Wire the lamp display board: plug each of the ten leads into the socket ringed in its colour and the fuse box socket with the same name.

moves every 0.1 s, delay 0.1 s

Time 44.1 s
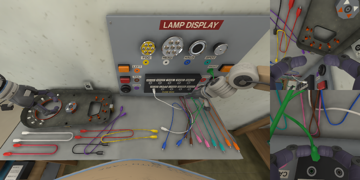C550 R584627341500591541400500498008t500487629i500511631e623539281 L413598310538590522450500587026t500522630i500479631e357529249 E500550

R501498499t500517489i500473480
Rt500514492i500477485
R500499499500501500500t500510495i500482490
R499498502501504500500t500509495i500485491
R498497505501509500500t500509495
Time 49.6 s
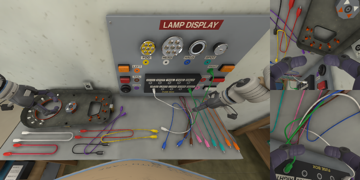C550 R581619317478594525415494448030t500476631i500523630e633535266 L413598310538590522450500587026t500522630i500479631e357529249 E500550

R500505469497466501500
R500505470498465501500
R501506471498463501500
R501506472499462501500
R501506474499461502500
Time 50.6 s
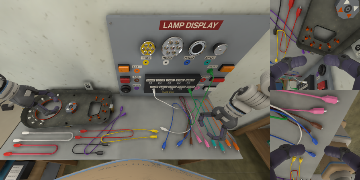C550 R581626290470593481527489404030t500476631i500523630e634536265 L413598310538590522450500587026t500522630i500479631e357529250 E500550

R502506486498462504500e486500525
R502506489498462504500e483501527
R502506490497462504500e480501529
R502505492497463505500e478499528
R503506493496463505500
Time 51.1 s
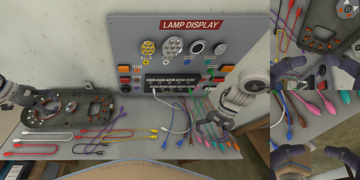C550 R583629284483590461581490443030t500476631i500523630e626536277 L413598310538590522450500587026t500522630i500479631e357529249 E500550

R503507495495463504500
R503507497494463503500
R503507499493462503500
R503507501492463503500
R504509503492463502500
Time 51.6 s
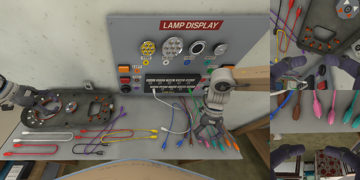C550 R585633282508585448600494506030t500476631i500523630e612537292 L413598310538590522450500587026t500522630i500479631e357529249 E500550

R504511505492463501500
R504513506491465499500e446509522
R503517506492471499500e447509518
R502518506495479499500
R502512503498489499500
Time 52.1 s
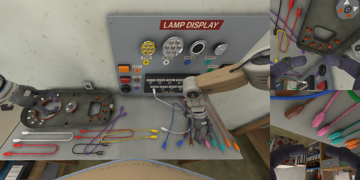C550 R588640285539577449580500560030t500476631i500523630e588542303 L413598310538590522450500587026t500522630i500479631e358529249 E500550

hold
hold
hold
R500499499
hold
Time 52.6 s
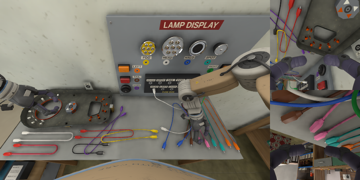C550 R588642286542576450576500565030t500476631i500523630e582544304 L413598310538590522450500587026t500522630i500479631e358529249 E500550

R500505499500501500500
R500515499499502500500
R500520499499503500500
R500519500
R500516500
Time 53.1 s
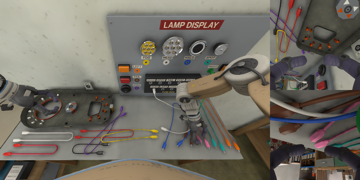C550 R588648286541575448578501563030t500476631i500523630e580549304 L413598310538590522450500587026t500522630i500479631e358529249 E500550

R500514499
R501510498t500506499i500495500
R500506499
R501506500t500505500i500495500
Ri500495500
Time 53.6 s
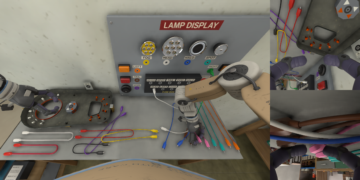C550 R587653287540575448578502563023t500479630i500519630e579554304 L413598310538590522450500587026t500522630i500479631e358529250 E500550

Ri500495500
Rt500499500i500499500
Rt500504498i500494497
Rt500511494i500485491
Rt500518490i500477484
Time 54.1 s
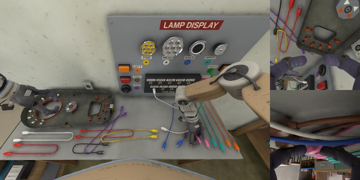C550 R588653287540576448577503563017t500479629i500513629e579554303 L413598311538590522450500587026t500522630i500479631e358529250 E500550

Rt500517490i500480485
Rt500520490i500480488
hold
Rt500519489i500479489
R501502498t500518488i500478486
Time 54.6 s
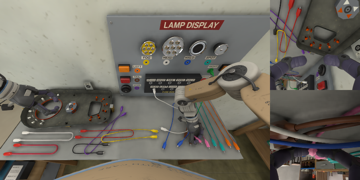C550 R588654287541575448578501563009t500484629i500510627e578554303 L413598310538590522450500587026t500522630i500479631e358529250 E500550

hold
hold
hold
R500499486
R500495471501502500500
R498489457501506500500
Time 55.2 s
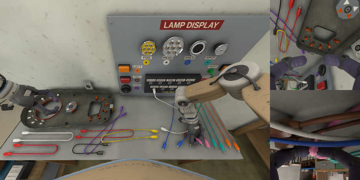C550 R587653283541575449578501563009t500485629i500510628e579554303 L413598310538590522450500587026t500522630i500479631e358529249 E500550

R495483451503511501500t500516489i500478486
R491480453505518501500t500513491i500482489
R487481460506526502500t500515490i500480487
R485483472507532502500t500516488i500478484
R484484485507535501500t500517487i500477483e548494474
